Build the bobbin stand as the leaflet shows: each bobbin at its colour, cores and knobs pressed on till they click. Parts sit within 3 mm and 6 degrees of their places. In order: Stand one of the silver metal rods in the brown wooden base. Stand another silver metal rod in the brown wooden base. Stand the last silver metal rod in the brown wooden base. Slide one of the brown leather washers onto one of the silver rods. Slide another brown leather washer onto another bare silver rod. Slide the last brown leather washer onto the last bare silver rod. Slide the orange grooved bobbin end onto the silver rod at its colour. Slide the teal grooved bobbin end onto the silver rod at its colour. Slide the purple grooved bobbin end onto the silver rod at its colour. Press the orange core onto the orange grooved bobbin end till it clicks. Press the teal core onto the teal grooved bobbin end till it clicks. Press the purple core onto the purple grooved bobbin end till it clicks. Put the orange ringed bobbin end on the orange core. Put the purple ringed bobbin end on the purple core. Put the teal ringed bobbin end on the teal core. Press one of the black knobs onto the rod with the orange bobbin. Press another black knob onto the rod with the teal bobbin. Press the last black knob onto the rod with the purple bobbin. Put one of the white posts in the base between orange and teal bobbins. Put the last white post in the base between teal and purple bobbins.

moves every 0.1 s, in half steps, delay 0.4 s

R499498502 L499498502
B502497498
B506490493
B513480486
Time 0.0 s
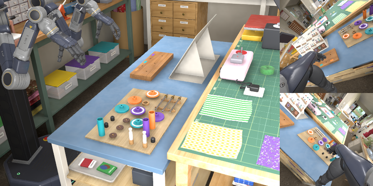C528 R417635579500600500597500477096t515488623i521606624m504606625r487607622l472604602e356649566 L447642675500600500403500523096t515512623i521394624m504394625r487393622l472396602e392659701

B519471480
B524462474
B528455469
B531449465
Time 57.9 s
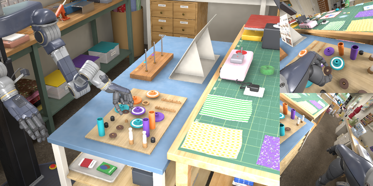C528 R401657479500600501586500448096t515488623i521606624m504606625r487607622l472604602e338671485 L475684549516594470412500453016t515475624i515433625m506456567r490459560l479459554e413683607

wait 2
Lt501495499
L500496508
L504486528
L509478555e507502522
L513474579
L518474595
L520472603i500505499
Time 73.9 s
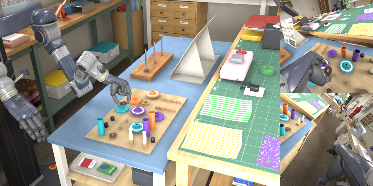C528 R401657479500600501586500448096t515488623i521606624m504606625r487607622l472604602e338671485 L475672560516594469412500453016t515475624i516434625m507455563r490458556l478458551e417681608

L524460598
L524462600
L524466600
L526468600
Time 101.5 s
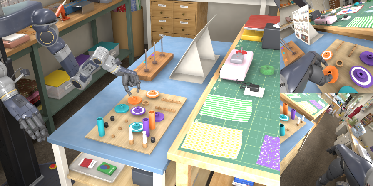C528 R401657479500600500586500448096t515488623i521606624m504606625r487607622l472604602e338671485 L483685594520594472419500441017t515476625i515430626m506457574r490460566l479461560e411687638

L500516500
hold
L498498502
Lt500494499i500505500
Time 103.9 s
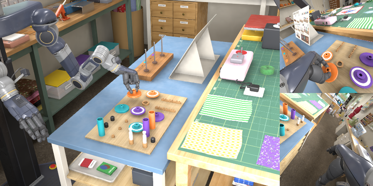C528 R401657479500600500586500448096t515488623i521606624m504606625r487607622l472604602e338671485 L483681594520594472419500441004t514467624i517439626m507456565r490459557l479459552e413685638

L501484518t503485495m500499499r500498499
L504468536
L511456557
L514450573
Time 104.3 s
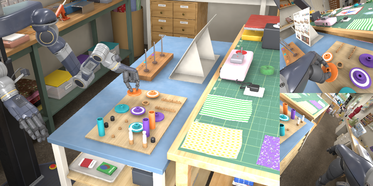C528 R401657479500600500586500448096t515488623i521606624m504606625r487607622l472604602e338671485 L483681594520594472419500442005t515467625i517439626m507456563r490458557l478459551e414685638

L515446583
L515444585e526476538
L517446587e526472542
L517448589e522472539
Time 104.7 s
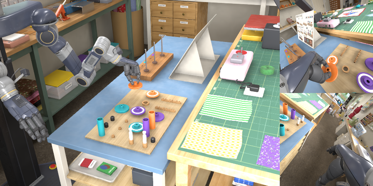C528 R401657479500600500586500448096t515488623i521606624m504606625r487607622l472604602e338671485 L486671607520594472419500441005t515467624i517439626m507455562r490457556l478459551e417682641

L517452589e518472539
L515456591
L517462593
L517464593502500500500
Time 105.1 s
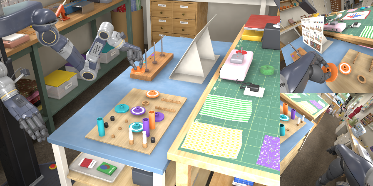C528 R401657479500600500586500448096t515488623i521606624m504606625r487607622l472604602e338671485 L490659626520594472419500442005t515467624i517439626m507455562r490457556l478459551e422677650

L516468595
L518472597
L519478593e500472540
L515484585
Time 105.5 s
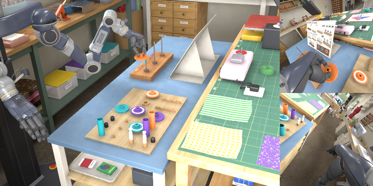C528 R401657479500600500586500448096t515488623i521606624m504606625r487607622l472604602e338671485 L493652644519594473419500442005t515467624i517439626m507455562r490457556l478459551e425671658

L509504557t504485495i501515495l500499500
L502520526
L500518508
L498506502
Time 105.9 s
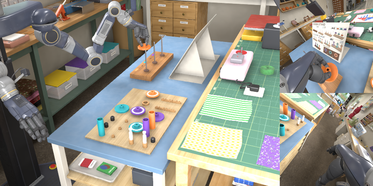C528 R401657479500600500586500448096t515488623i521606624m504606625r487607622l472604602e338671485 L498648666519594473419500442005t515467624i517439626m507455562r490457556l478459551e425665666

hold
Lt501486496
hold
hold
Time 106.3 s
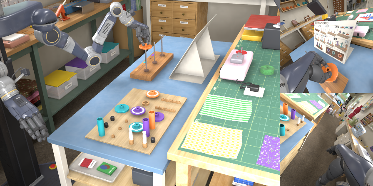C528 R401657479500600500586500448096t515488623i521606624m504606625r487607622l472604602e338671485 L498651668519594473419500442005t518467624i515439626m507455562r490457556l478458551e423667666

L496498498
Lt500485495
L496496498
hold
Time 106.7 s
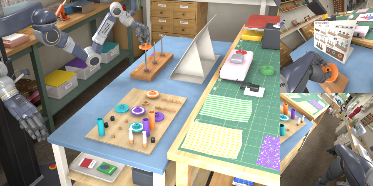C528 R401657479500600500586500448096t515488623i521606624m504606625r487607622l472604602e338671485 L498651668519594473419500442005t517467625i515439626m507455562r490457556l478458551e423667666

hold
hold
hold
hold
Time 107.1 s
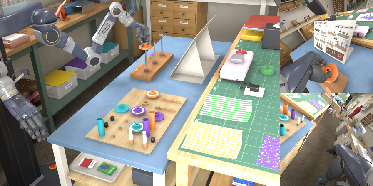C528 R401657479500600500586500448096t515488623i521606624m504606625r487607622l472604602e338671485 L498651668519594473419500442005t516467625i515439626m507455562r490457556l478458551e423667666

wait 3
L498506498502500500500
L498512496504500498500
L496516496
L496520500
L498536500
L498556500
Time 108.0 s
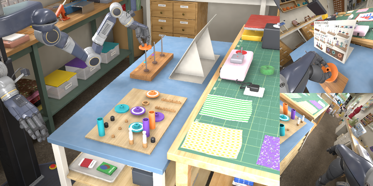C528 R401657479500600500586500448096t515488623i521606624m504606625r487607622l472604602e338671485 L498653667520595475419501442005t516467625i515439626m507455562r490457556l478458551e422668666

L498580500
L498594500e446548469
L498588500e450542471
L496574500e459532474
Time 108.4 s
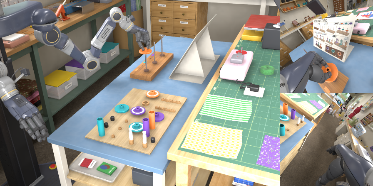C528 R401657479500600500586500448096t515488623i521606624m504606625r487607622l472604602e338671485 L498661667520595475419501442005t516467625i515439626m507455562r490457556l478458551e418674663

L496554500t500486495i503516494
L498534500
L498516500
L498504500
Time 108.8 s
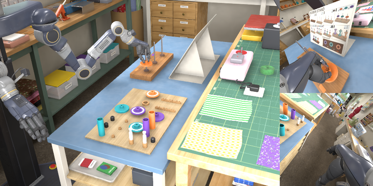C528 R401657479500600500586500448096t515488623i521606624m504606625r487607622l472604602e338671485 L498680667520595474419501442005t516467625i515439626m507455562r490457556l478458551e407683656

hold
hold
Lt502492498i501507498
Lt501500500i500501500
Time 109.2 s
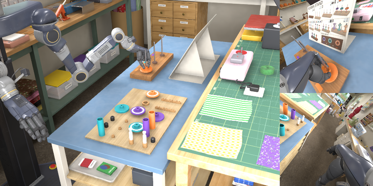C528 R401657479500600500586500448096t515488623i521606624m504606625r487607622l472604602e338671485 L498685667520595475419502442005t514467624i516440625m507455562r490457556l478458551e405684654

Lt500502500i500499500
Lt500503500i500498500
Lt500503500i500497500
Lt500507500i499493500m500500502r500501502l500501501
Lm500503504r500500504l501502505
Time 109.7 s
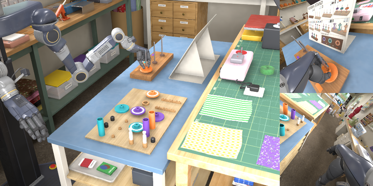C528 R401657479500600500586500448096t515488623i521606624m504606625r487607622l472604602e338671485 L498684667520595475419502442008t514469625i516438626m507455562r490457556l478458551e405684654

Lm500502507r500501504l500501503
Lt501501500m500502508r500503504l501502505
Lm500500506r500503504l501501504
Lm500499504r500501504
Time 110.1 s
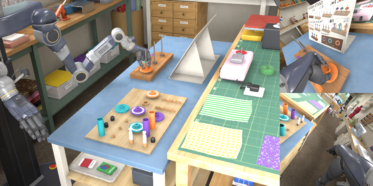C528 R401657479500600500586500448096t515488623i521606624m504606625r487607622l472604602e338671485 L498685667520595475419502442015t514474624i516433626m507455563r490457557l478458552e405684654

Lm500499502r500499503l500500502
L498486500m499499502r500500502
L498464500r500500502l500500501
L498436500
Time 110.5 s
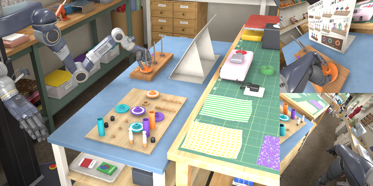C528 R401657479500600500586500448096t515488623i521606624m504606625r487607622l472604602e338671485 L498685667520595475419502442017t515476624i515430626m507457572r490460563l479461558e405684654

L498414500
L496400494
L493396486e552448535
L486404465500502500500e549452527
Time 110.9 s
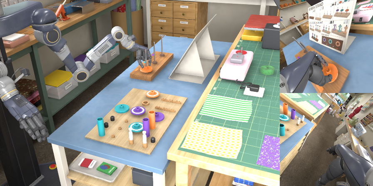C528 R401657479500600500586500448096t515488623i521606624m504606625r487607622l472604602e338671485 L498677667520595475419502441018t515476624i515430626m506456574r490460566l479461559e409682657

L479418443500504500500
L472440424
L469464410498504500500
L468486404498504500500
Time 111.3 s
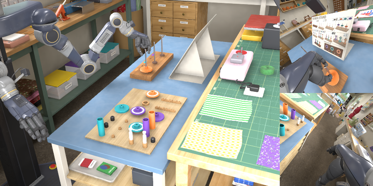C528 R401657479500600500586500448096t515488623i521606624m504606625r487607622l472604602e338671485 L497656663520595475419502442018t515476624i515430626m506456574r490460566l479461559e419672663

L466500402498504500500e511498487
L466510402498506502500e501488514
L466518404e501482524
L465528406498504500500e503486514
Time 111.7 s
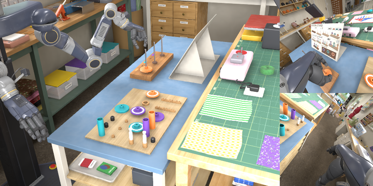C528 R401657479500600500586500448096t515488623i521606624m504606625r487607622l472604602e338671485 L492647647520594474417502444018t515476624i515430626m506456574r490460566l479461559e426669659

L467534406498504500500e506496498
L469540408498506502500e507506478
L469546410e506518466
L469552414500504500500
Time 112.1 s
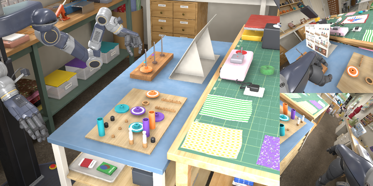C528 R401657479500600500586500448096t515488623i521606624m504606625r487607622l472604602e338671485 L484652623519594473416501446018t515476624i515430626m506456574r490460566l479461559e427666662

L471556418500504500500
L473558420498504500500
L473562420498504500500e488526463
L472560422498504500500e490522465
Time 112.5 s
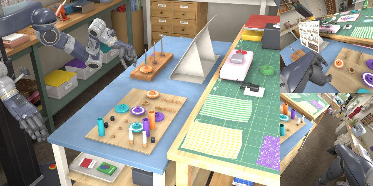C528 R401657479500600500586500448096t515488623i521606624m504606625r487607622l472604602e338671485 L477662603518594472414501449018t515476624i515430626m506456574r490460566l479461559e428669656

L472558426e492518463
L478550437500504500500
L483540455
L489526475
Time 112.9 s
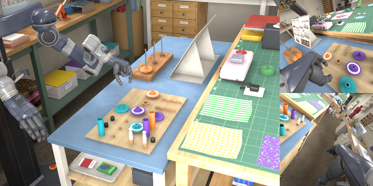C528 R401657479500600500586500448096t515488623i521606624m504606625r487607622l472604602e338671485 L472674588517594471413501451018t515476624i515430626m506456574r490460566l479461559e425675647

hold
L498500500498500500500
L500498502
hold
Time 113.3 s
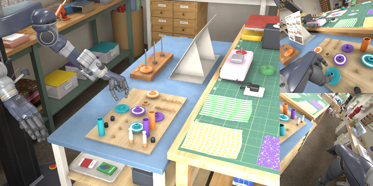C528 R401657479500600500586500448096t515488623i521606624m504606625r487607622l472604602e338671485 L468684575516594471412500453018t515476624i515430626m506456574r490460566l479461559e424678642

L500508502
L500524500
L500534500
L498532500
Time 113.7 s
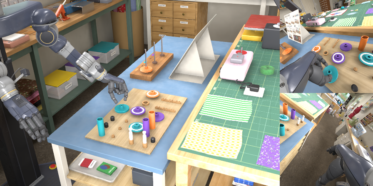C528 R401657479500600500586500448096t515488623i521606624m504606625r487607622l472604602e338671485 L468684575516594470412500453018t515476624i515430626m506456574r490460566l479461559e423678642

L498522500
L500510502
hold
hold
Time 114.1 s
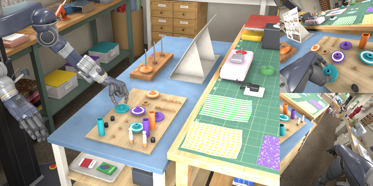C528 R401657479500600500586500448096t515488623i521606624m504606625r487607622l472604602e338671485 L468691574516594470412500453018t515476624i515430626m506456574r490460566l479461559e419681643

Lt500495500i500506500
hold
Lt500495500i500506500
Lt500495500i500507500
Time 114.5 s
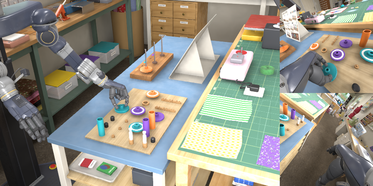C528 R401657479500600500586500448096t515488623i521606624m504606625r487607622l472604602e338671485 L468692574516594470412500453018t515476624i515430626m506456574r490460566l479461559e418682644

Lt500496500
Lt500496500i501507500
Lt500497499i501505498
Lt501491497i502510496m500500498r500500498l500500498
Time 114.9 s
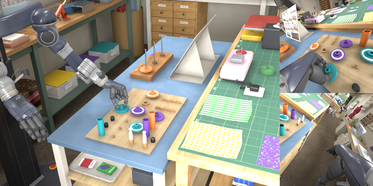C528 R401657479500600500586500448096t515488623i521606624m504606625r487607622l472604602e338671485 L468692574516594470412500453009t515470625i515437626m506456574r490460566l479461559e418682644

Lt501485495i502514494m500500497r500500497l501500497
Lt501484495r500500497
Lm500500497r500500497l501499497
Lt501490497i502509497m500500497r500500497
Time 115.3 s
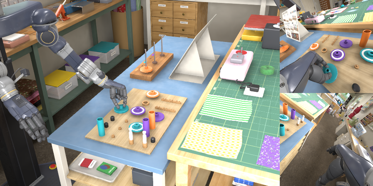C528 R401657479500600500586500448096t515488623i521606624m504606625r487607622l472604602e338671485 L468692574516594470412500453006t515470625i516441626m506456574r490460566l478461559e418682644

L498492502t501494499i501505499m500500497r500500497l500500498e512492501
L498482500m500500497r500500497l500500498
L498470500m500500497r500499498
L498460502m500500497
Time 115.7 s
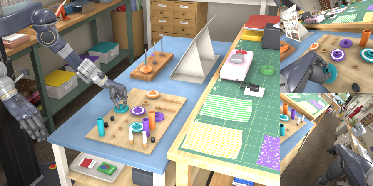C528 R401657479500600500586500448096t515488623i521606624m504606625r487607622l472604602e338671485 L468692574516594470412500453005t515468624i516441625m506456570r490460561l479460555e418682644

L498458502
L498462500
L498474500
L500488502
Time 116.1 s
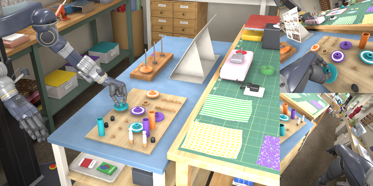C528 R401657479500600500586500448096t515488623i521606624m504606625r487607622l472604602e338671485 L468686574516594470412500453006t515469625i516440626m506456566r490459559l479460553e422679643

hold
hold
hold
hold
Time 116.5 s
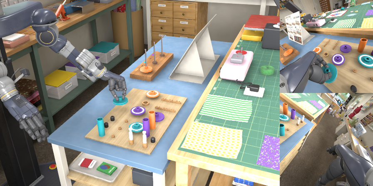C528 R401657479500600500586500448096t515488623i521606624m504606625r487607622l472604602e338671485 L468681574516594470412500453006t515469625i516440626m506456566r490459559l479460553e426677641

hold
L500500504
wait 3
L503486518
L512470539e507488522
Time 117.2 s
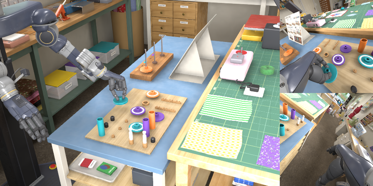C528 R401657479500600500586500448096t515488623i521606624m504606625r487607622l472604602e338671485 L469681575516594470412500453006t515469625i516440626m506456566r490459559l479460553e426677641

L520458561e506484536
L526454578e501484544
L529450588e497484546
L531448590e499480546
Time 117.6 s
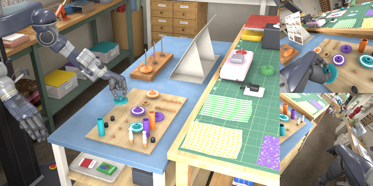C528 R401657479500600501586500448096t515488623i521606624m504606625r487607622l472604602e338671485 L469679577516594470412500453006t515469625i516440626m506456566r490459559l479460553e426676643

L531446590e499478546
L529448588502500502500e501476544
L529452590e500474542
L531454592e496476542
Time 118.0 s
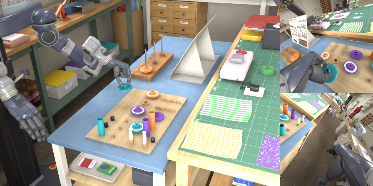C528 R401657479500600500586500448096t515488623i521606624m504606625r487607622l472604602e338671485 L476667596516594470412500453006t515469625i516440626m506456566r490459559l479460553e426673654

L533456592e494476542
L533460594e492476540
L532464596e488478537
L532470596e488478535
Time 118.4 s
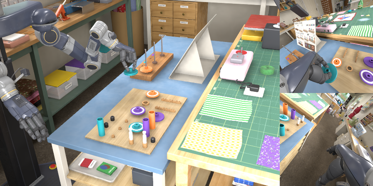C528 R401657479500600500586500448096t515488623i521606624m504606625r487607622l472604602e338671485 L483657616515594470412499453006t515469625i516440626m506456566r490459559l479460553e425667663

L532474596t502492498i501507498r499499499l500499499e486480533
L532478598t502491497i501508497m500500499e488480531
L532484600t502490497i501510497m500500498r500499498l500499499e488480527
L532490600t501489496i501511496r500499498l500499499e488480525
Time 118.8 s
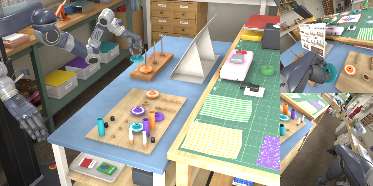C528 R401657479500600500586500448096t515488623i521606624m504606625r487607622l472604602e338671485 L490650634515594470412499453006t515469625i516440626m506456566r490459559l479460553e423662672

L534492600t501487496i502513496
L534496600t501486495i502514495m500499499l500500499
L532498600t501486496
L532500598
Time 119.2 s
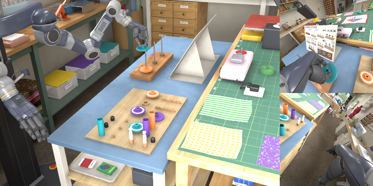C528 R401657479500600500586500448096t515488623i521606624m504606625r487607622l472604602e338671485 L498646659515594470412499453005t517468624i516440626m506456564r490458557l478458552e420658678

L532502596502498500500e505464518
L529506586e507464516
L519518557
L508528527
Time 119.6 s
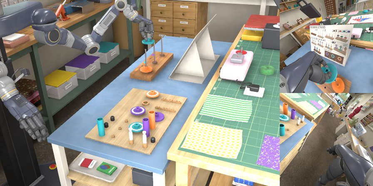C528 R401657479500600500586500448096t515488623i521606624m504606625r487607622l472604602e338671485 L505646678515594470412499453005t517467624i516441625m506455563r490457556l478458551e420652682

L502522506
L498506500t500491497i502509497
Lt499495498i501506498
L496498500500500500500m500501501r500500501l501500501
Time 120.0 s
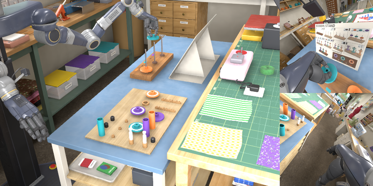C528 R401657479500600500586500448096t515488623i521606624m504606625r487607622l472604602e338671485 L511649694514594470412498453005t517467624i516441625m506455563r490457556l478458551e420649684

hold
hold
hold
hold
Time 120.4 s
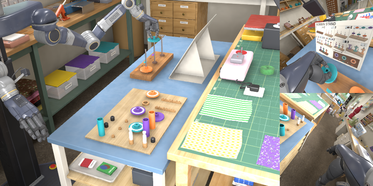C528 R401657479500600500586500448096t515488623i521606624m504606625r487607622l472604602e338671485 L511651695515594471412499452006t516469624i516441625m506455563r490457556l478458551e420650684

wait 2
L500502496502500500500
L502508494504500500500
L500514496
L498520498
L496534500
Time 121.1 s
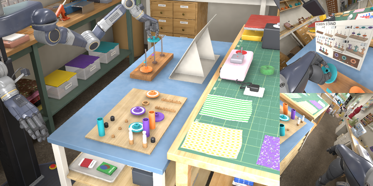C528 R401657479500600500586500448096t515488623i521606624m504606625r487607622l472604602e338671485 L511651695515595471412499452006t515469624i516441625m506456564r490457557l479458552e420650683

L496552500
L498578500
L498594500e473548482
L498592500
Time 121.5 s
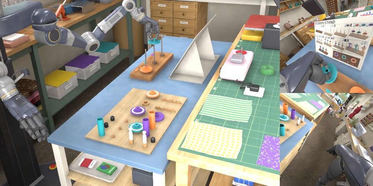C528 R401657479500600500586500448096t515488623i521606624m504606625r487607622l472604602e338671485 L512655694514595472412499453006t515469624i516441625m506456564r490457557l479458552e419653682

L496576500502500498500
L496554498
L498534498
L498516500500500500500
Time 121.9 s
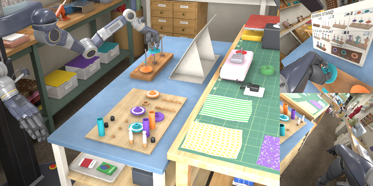C528 R401657479500600500586500448096t515488623i521606624m504606625r487607622l472604602e338671485 L512673694514595472412499453006t515469624i516441625m506456564r490457557l479458552e414663679

hold
hold
hold
hold
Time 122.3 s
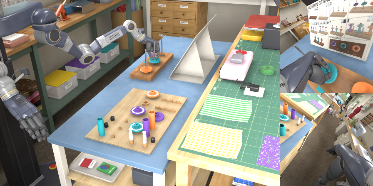C528 R401657479500600500586500448096t515488623i521606624m504606625r487607622l472604602e338671485 L512685694515595473412500453006t515469624i516441625m506456564r490457557l479458552e412667676

L498496498
L496496496
hold
Lt501493499m500500501r500500501l500501501
hold
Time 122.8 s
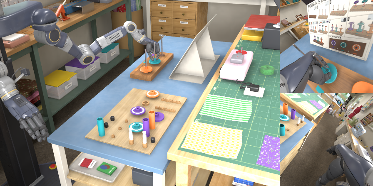C528 R401657479500600500586500448096t515488623i521606624m504606625r487607622l472604602e338671485 L512685694515595473412500453006t515469624i516441625m506456564r490457557l479458552e412667676

hold
Lt500497499i500503499
L498496500t500500499i500501500m500500499r500500499l500499499
Lt500502500i500499500
